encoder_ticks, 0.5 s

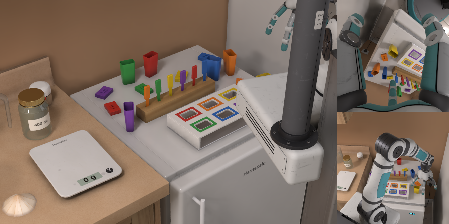R joints 15 21 117 0 41 -105, 504 -123 238, 0 0 -100, 0 100 0, 158, tips 0 -90 147, 85 -28 147, 53 73 147, -53 73 147, -85 -28 147. Torso joints 838. Base. Camera -811 638 1001, 79 -22 -57, -27 -96 -1
2224,2291,3385,2047,2516,848,158,0,-90,147,85,-28,147,53,73,147,-53,73,147,-85,-28,147,838,0,0,2048

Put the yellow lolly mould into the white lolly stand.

2224,2290,3385,2047,2517,848,158,0,-90,147,85,-28,147,53,73,147,-53,73,147,-85,-28,147,785,0,0,2048
